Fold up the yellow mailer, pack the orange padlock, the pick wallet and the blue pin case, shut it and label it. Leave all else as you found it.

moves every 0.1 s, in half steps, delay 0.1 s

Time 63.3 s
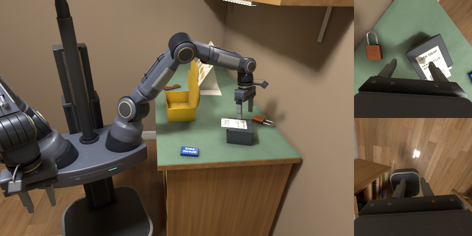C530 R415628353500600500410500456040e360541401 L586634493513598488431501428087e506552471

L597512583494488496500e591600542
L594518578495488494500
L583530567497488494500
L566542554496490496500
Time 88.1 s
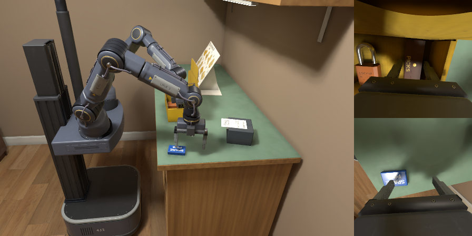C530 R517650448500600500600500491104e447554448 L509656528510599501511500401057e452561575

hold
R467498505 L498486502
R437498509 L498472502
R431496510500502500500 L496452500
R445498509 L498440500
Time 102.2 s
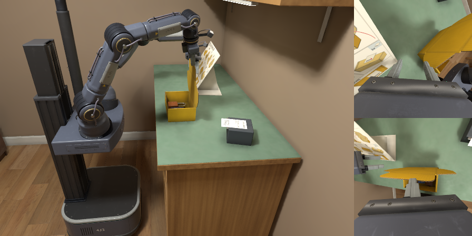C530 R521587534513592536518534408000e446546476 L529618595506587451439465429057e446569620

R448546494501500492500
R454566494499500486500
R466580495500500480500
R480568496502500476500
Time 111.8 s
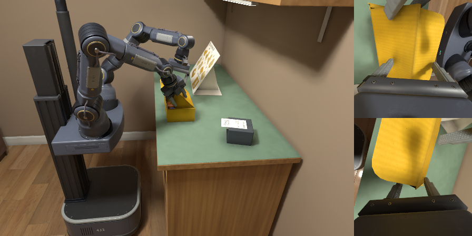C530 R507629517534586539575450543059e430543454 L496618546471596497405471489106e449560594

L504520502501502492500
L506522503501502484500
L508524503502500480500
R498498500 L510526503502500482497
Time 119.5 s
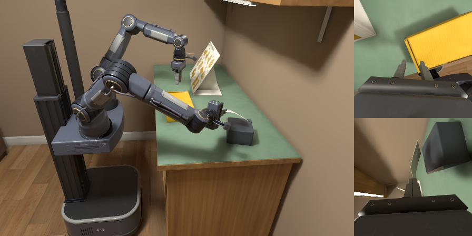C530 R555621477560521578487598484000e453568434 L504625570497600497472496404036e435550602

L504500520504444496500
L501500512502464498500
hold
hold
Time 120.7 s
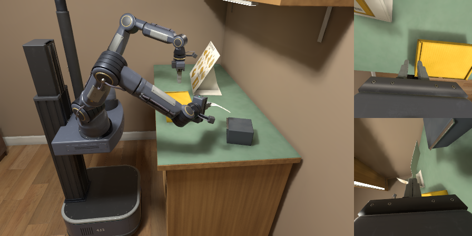C530 R537620493554517583487598488000e445561435 L505625574500600500511500401023e434549601

R405494580510486503500
R407494580510486501500
R409496579508486501500
R409500581508486501500
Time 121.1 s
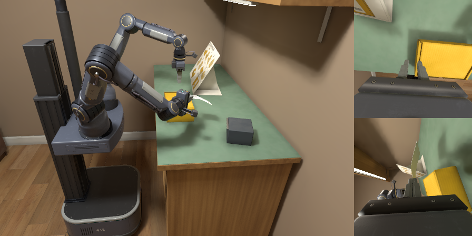C530 R518619510545512588487599493000e440556436 L505625574500600500511500401023e434549601

R409502581508488501500 L500498498
R422512572506490503500 L504500476
R439522557504492502500 L510500449
R463538533 L517502421
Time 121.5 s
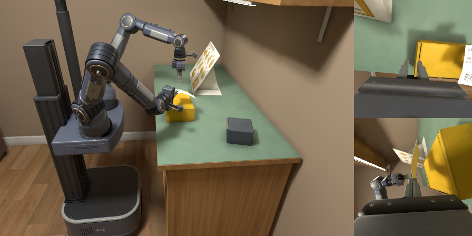C530 R500620526538508592486599497000e440556438 L506625573500600500511500401023e434549600

R479550510 L522502406500500498500e544520458
R488548499 L523504400
R488542497 L522506402
R490530499 L519512415
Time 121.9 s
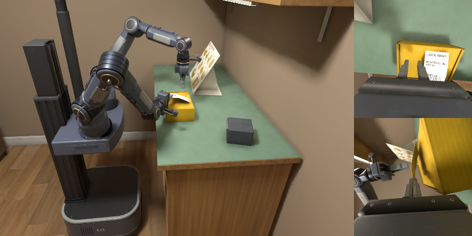C530 R494629530536507593486599498000e449562436 L511626554500600500511500401023e443553591

R494518501 L516520433
R498508502 L510528459
L504528480
R498500502 L499518494
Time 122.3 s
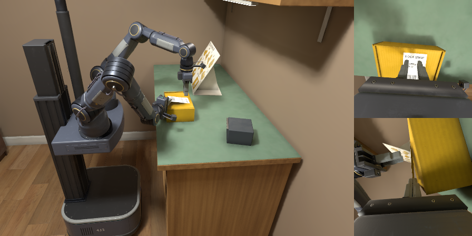C530 R493634530536507593486599498000e452566435 L514631539500600500511500401023e449558581

hold
hold
hold
L500514502
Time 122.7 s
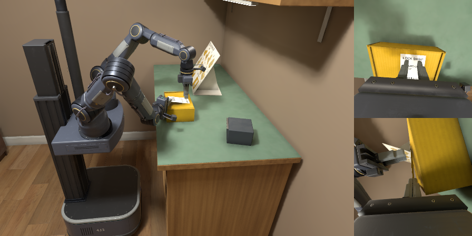C530 R493634530536507593486599498000e452566435 L514633538500600500511500401023e450559580

L500528502
L498530502
L498520502
L498512502
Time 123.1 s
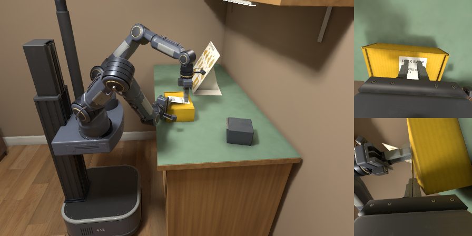C530 R493634530536507593486599498000e452566435 L515639538500600500511500401023e451560580

R498498500500500500513
R498494500
R496492498
R493492489
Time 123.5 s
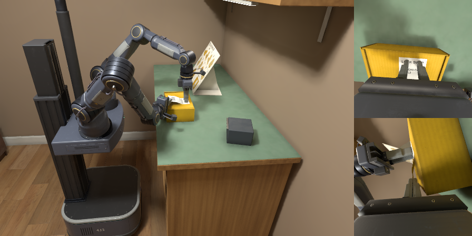C530 R493634530536507593485599498000e452566435 L515639538501600500511500401023e451560580

R486494477
R481496460
R479490446500500498521 L496504502
R475472440 L488492501
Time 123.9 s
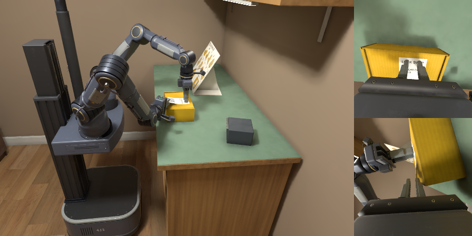C530 R491633524536507593486599498020e448564434 L515639538501600500511500401023e451560580

R473456436500500500524 L476482500
R471444437 L458482496
R473444441 L446496495
R478454452500500500500 L460512497
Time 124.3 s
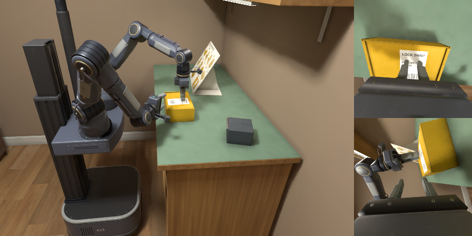C530 R485624510536507593486599498050e432553435 L509636537500600500511500401023e448557582

R485466465 L480520500
R493484483 L494516501
R496494496 L496504502
L488492499
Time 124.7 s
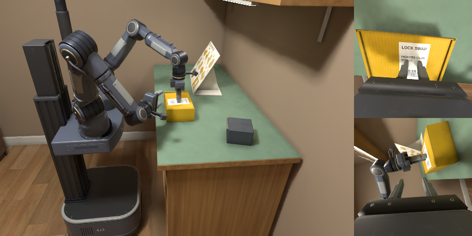C530 R483618503536507593486599498050e422547440 L505639537501600500511500401023e446555582

R498498502 L476482498
L458482496
L448496498
L460512497
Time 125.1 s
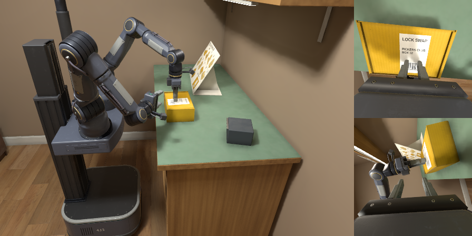C530 R483618503536507593486599498050e422547440 L499637536500600500511500401023e443552583

L480522498
L492516501
hold
hold
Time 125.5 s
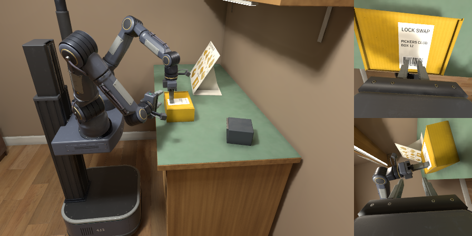C530 R483618503536507593486599498050e422547439 L495639536501600500511500401023e440550584

L496474504
L493442511500500502503
L487416535500500500500
L475412562500500500509
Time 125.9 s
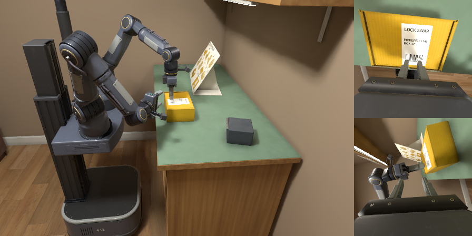C530 R483618503536507593486599498050e422547440 L494629539500600500511500401023e436547587

L464434587
L457460605500500500515
L454476615
L454480617500500500506
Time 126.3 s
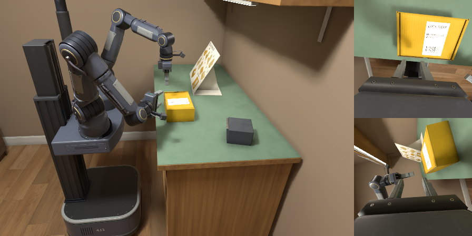C530 R483618503536507593486599498050e422547439 L487619557501600500511500401038e424543596

L459484603
L467488585502500502506
L472490566
L480492544
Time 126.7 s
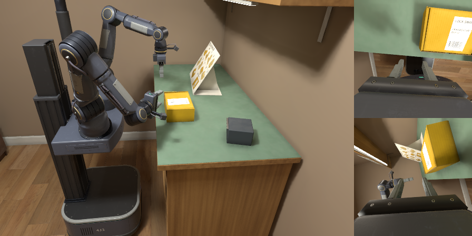C530 R483618504536507593486599498050e422547439 L479616577500600500511500401050e409540605

L488496523
L495498510
hold
hold
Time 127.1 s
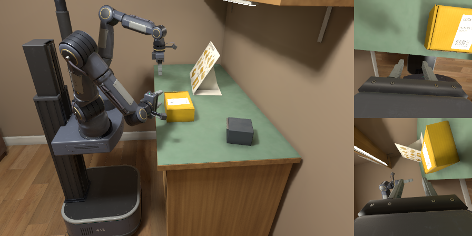C530 R483618504536507593486599498050e422547439 L477616582500600500511500401050e405540607

hold
hold
hold
hold
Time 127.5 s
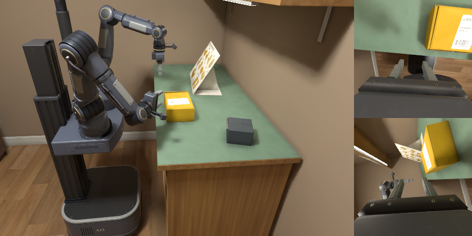C530 R483618504536507593486599498050e422547439 L477615582500600500511500401050e405540607

hold
hold
hold
hold
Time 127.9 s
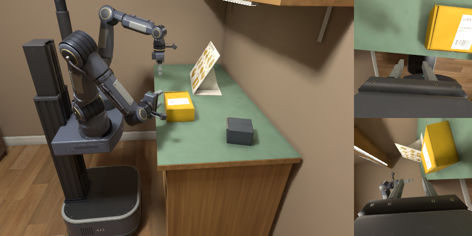C530 R483618504536507593486599498050e422547439 L477615582500600500511500401050e405540607

done
